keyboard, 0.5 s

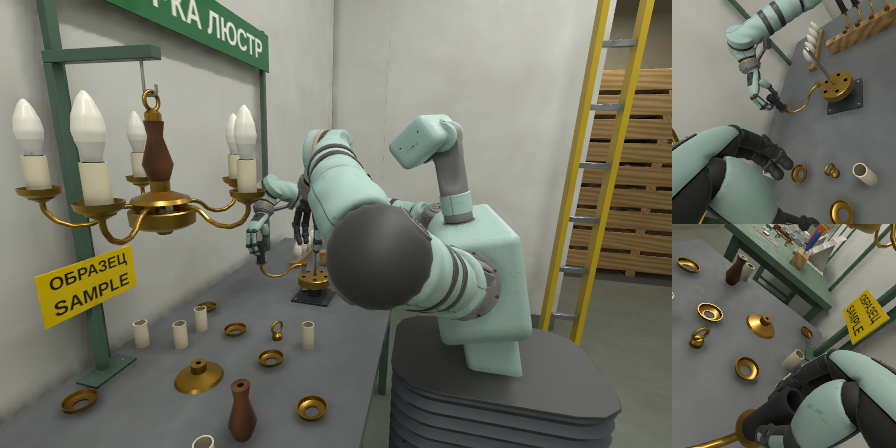R -222 322 960, 9 99 -6, -46 -1 -89, 17, tips 14 23 105, 20 54 106, 6 52 105. L -49 197 640, 0 100 0, 51 0 -86, 46, tips 13 -10 105, 20 -69 105, 5 -69 105. Base. Camera 498, 0 24 97, 100 -2 0

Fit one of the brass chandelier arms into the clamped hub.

R> a1 f17 w1 i1 q1 x15
